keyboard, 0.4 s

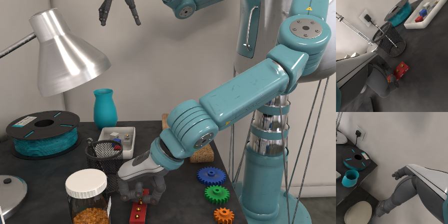R -160 89 1029, 0 100 0, -100 0 -5, 96, tips 15 -12 123, 21 106 124, 4 106 125. L -59 404 486, 0 100 0, 98 0 -19, 0, tips 18 -36 105, 19 -55 107, 7 -44 65. Camera 413, 0 38 93, 100 0 0

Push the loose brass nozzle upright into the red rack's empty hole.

L> a2 s2
